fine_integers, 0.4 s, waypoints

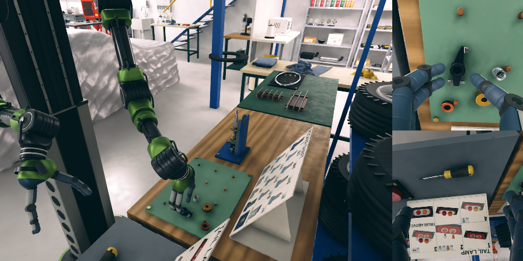R 335 -291 1079, 57 1 -82, 0 100 0, 126, tips 0 -75 146, 12 74 147, -12 74 147. L 530 1 935, 0 0 -100, 3 100 0, 35, tips 0 27 146, 12 -26 147, -12 -25 147. Base. Camera 875 -511 1581, -44 75 -49, 86 51 1
33506,-29081,107877,-13,25317,67,12610,0,-7489,14557,1152,7368,14672,-1151,7368,14672,52970,127,93471,508,31388,-11,3491,0,2653,14599,1151,-2551,14681,-1152,-2544,14697,0,0,0

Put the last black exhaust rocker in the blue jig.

33483,-29009,107905,-16,25310,56,12610,0,-7483,14560,1151,7360,14675,-1152,7360,14675,53041,401,91271,507,31389,-10,3393,0,2661,14595,1151,-2512,14673,-1151,-2557,14692,-4,-6,0
